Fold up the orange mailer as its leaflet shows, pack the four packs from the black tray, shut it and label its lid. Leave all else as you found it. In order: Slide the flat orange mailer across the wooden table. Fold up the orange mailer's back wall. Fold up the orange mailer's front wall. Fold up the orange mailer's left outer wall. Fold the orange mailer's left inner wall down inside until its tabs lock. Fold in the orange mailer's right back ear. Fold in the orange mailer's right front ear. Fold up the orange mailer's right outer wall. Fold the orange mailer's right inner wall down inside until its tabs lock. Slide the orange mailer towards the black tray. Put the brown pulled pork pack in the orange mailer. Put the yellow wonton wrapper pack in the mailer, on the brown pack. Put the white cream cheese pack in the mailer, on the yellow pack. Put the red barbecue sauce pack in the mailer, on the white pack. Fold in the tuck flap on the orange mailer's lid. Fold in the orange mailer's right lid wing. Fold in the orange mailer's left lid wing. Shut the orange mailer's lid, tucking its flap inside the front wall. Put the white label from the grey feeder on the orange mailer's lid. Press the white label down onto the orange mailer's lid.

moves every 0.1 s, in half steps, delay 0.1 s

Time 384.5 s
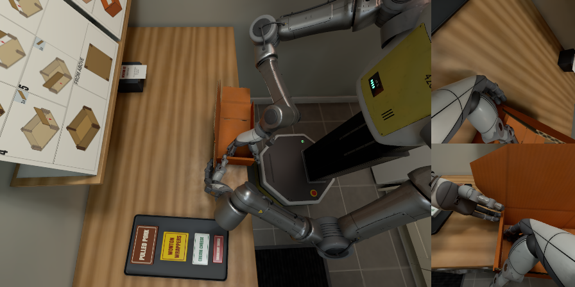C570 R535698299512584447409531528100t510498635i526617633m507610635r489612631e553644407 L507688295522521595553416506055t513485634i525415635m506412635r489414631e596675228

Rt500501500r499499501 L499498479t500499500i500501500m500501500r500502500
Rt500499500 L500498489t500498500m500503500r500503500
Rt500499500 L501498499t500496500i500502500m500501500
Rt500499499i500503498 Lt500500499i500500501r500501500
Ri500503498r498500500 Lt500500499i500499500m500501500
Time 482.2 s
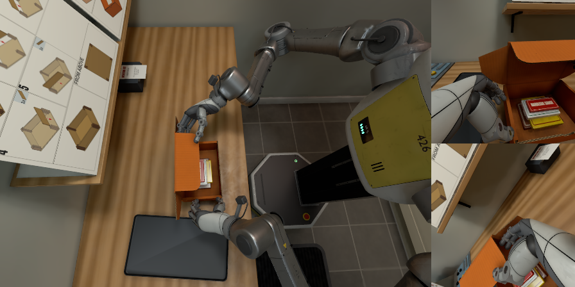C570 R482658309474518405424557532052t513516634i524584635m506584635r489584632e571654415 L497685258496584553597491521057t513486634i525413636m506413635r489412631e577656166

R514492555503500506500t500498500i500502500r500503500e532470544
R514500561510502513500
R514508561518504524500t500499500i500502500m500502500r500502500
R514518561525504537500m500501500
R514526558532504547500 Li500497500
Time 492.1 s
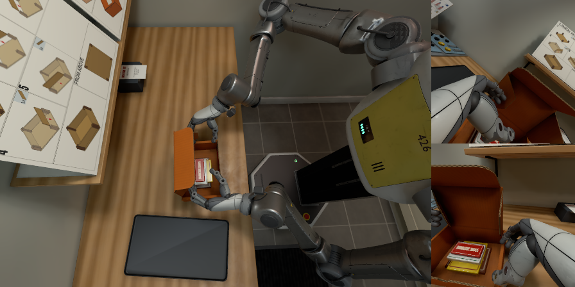C570 R494684315503584446401509509058t513514634i525588635m506588635r489589631e559633419 L493668275448531580582493557061t512488634i525412635m506411635r488410632e603693207

Ri498497500 L439506520e447490517
L446502513i500498500
L469500505i500498500
L497500500m500499500
L540496489m500498500
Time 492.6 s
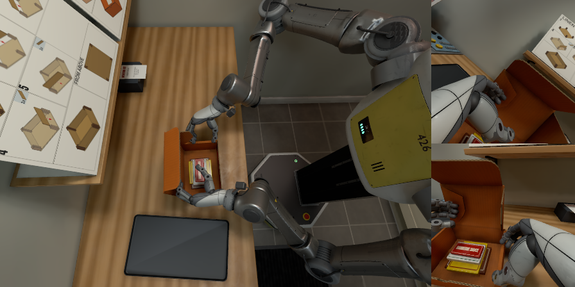C570 R493684315503584446401509509058t512513634i525588635m506588635r489589631e559633419 L481669278448531580582493557061t512488634i525410636m506412635r488410632e595692210

L574492476e557508470
Ri497498501 L577492453e566504450
Rt500503500 L559496435e561494436
L527500418e543482423
L499496409500500497500e520470417
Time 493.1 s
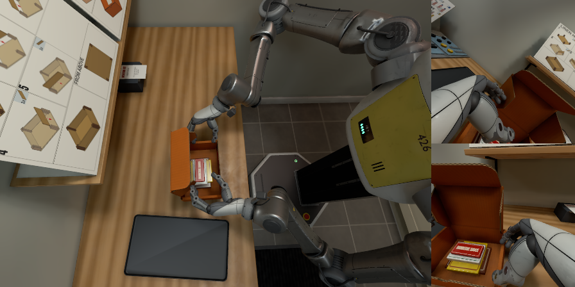C570 R494684315502584446401508509058t513514634i525588636m506588635r489589631e560634419 L497668268447531579582493557062t512488634i525410636m506410635r488410632e609691197

L473476420500498489500e475462425
Ri498497499 L456452437500494480500r500499500e428452436
L439424456502490468500e375436451
L431412469505488456500t500502500i500498500m500498500r500497500e345420466
L437432486507492455500t499504500i500496500m500496500r500496500
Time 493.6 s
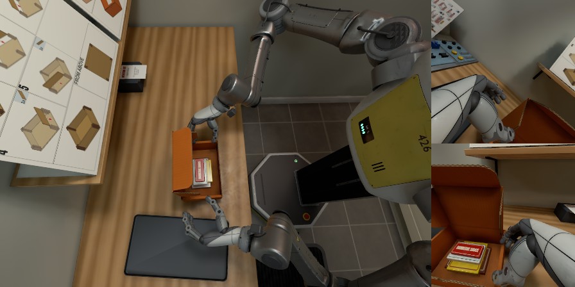C570 R493684315502584446401508509058t513513634i525588635m506588635r489589631e559633419 L487656250450538578577477560062t512488634i525410636m506410635r488409632e588677182

L446462499511500459500t500502500i500498500m500498500r500498500
L453484506518508461500t499504500i500496500m500496500r500496500
L459492509523512461500m500498500r500498500
Rt501504501m501501501 L463496513523512464500t499505499i500495500m500495500r500495500
L470498518522510471500t500503499i500497500m500497500r500497500
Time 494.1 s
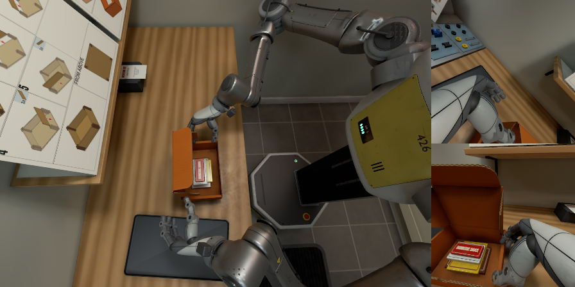C570 R493684315502584446401509509058t512513634i525588635m506588635r489589631e559633419 L474649250469540586564442551073t511494634i525404636m506405635r488404632e568665183

Ri498497501 L478500529512506483500t500503500i500497500m500496500r500497500
L486500546503504494500t500501500i500499500m500499500r500499500
L496502576496502501500
L502502598494500506500
L504504571
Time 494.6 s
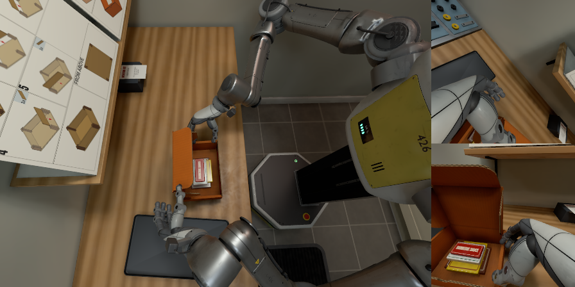C570 R494684315502584447401508509058t513514634i525588636m506588636r489589631e560633419 L471649263477538590560433544079t511497634i525401636m506401635r488401632e560664192

Rm501501500 L502502528
L500500500500500500500
Rt501504500i497497500 L500500497
Ri497497499
Rm500501499
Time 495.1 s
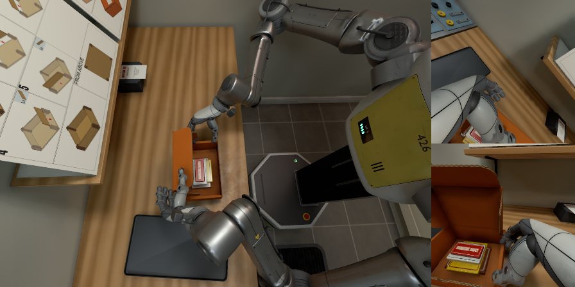C570 R494684316502584446401508509058t513514634i525588636m507588636r489589631e560634419 L471649269476538589561434545079t511497634i525401636m506401635r488401632e559664194

Ri497497499 L497502503
L496504504
hold
Rm501500501
hold
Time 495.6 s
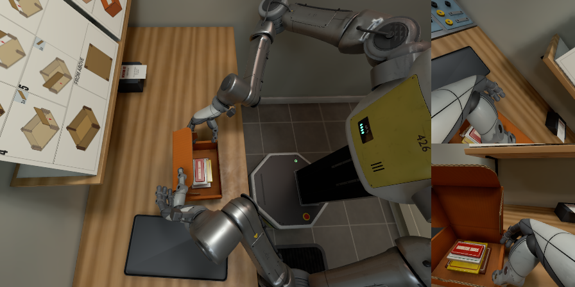C570 R494684315503584446401509509059t513514634i525588635m507589635r489589631e559633419 L471650270476538589561434545079t511497634i525401636m506401635r488401632e559665195

hold
Rt501504500 L522504520491506511500t500497500i500501500m500502500r500502500e507504496
Ri497497501m500499501 L543508539484514524500t500499500i500499500m500501500r500504500e516512493
L553512538478518529500t500495500i500502500m500501500
L550514526475518535500t500495500m500501500r500503500
Rm501499500 L549520517471520539500i500503500
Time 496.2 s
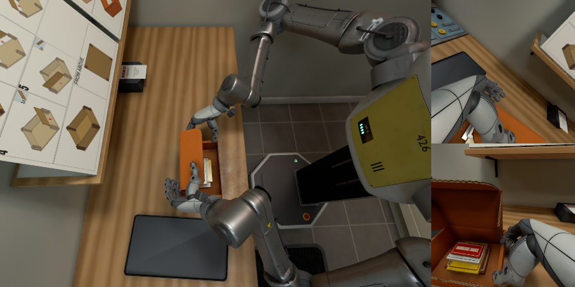C570 R494684315502584446401508509058t513514634i525588636m506588636r489589631e560634419 L481652276477547585577455546074t512492634i525403636m506403635r489404632e563668192

Ri498497500 L549524514469520543500t500496500i500503500m500503500r500501500
Rm501499499 L548530509468516545500t500497500
Rt501505500 L545534509468510545500t500497500i500503500m500503500
L539538509469506546500t500497500m500503500e558534491
L537540509471502548500t500497500i500503500m500503500e565538498
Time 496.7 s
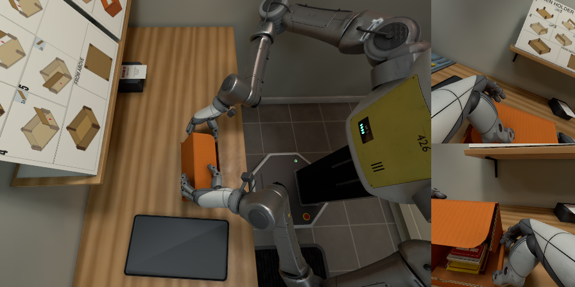C570 R494684315502584446401508510058t513514634i525588636m507588635r489589631e560634419 L492659278465559573591503542065t512488634i525407636m506407635r489405632e576675188

L532544508472498549500t500497500e573544510
Rm500499500 L528546509474494550500t500497500i500502500m500502500e579550519
R503524503 L525550509476492548500t500497500i500502500m500502500
R504514501i498497499 L524552508481492543500
R503502500 L524554508485494534500t500498500
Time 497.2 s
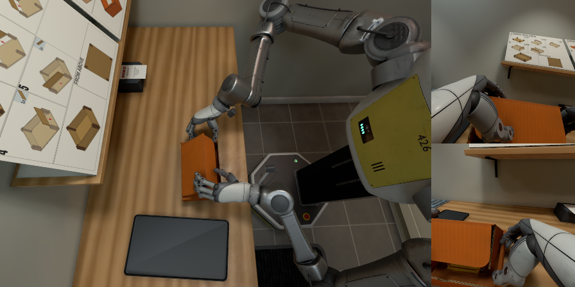C570 R494684315502585447401508510058t513514634i525588636m507588635r489589631e559634419 L499670279437553556577549540059t513485634i525410636m506410635r489404631e595686193

R503486506 L524552505491494520500t500498500e559524518
R501470533 L518532505499496504500t500498500e529512513
R499462557t500498500i501501500 L510510504506496489500t500497500i500502500m500502500r500501500e505504511
R499472551t499496500i502502501m500501500 L503498503510498471500t500496500r500501500e481498512
R501486527i502502501 L500492503512500458500t500497500i500501500m500502500r500501500
